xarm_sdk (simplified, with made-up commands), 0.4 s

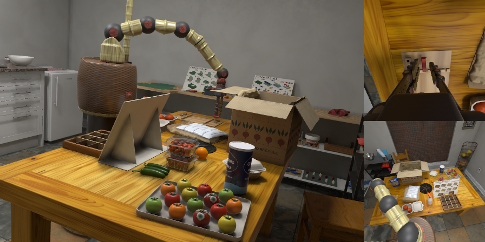R 599 514 871, 0 0 -100, 15 -99 0, 30. Base. Camera 1622 -1582 1302, -52 83 -22, 83 55 11
arm.set_servo_cartesian([599.2, 514.3, 870.6, 179.8, 0.3, 8.7])
arm.set_gripper_position(193)
base.move(0.0, 0.0, 0.0)

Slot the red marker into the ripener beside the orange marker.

arm.set_servo_cartesian([599.1, 513.1, 852.3, 179.9, 0.2, 8.7])
base.move(0.0, 0.2, 0.0)
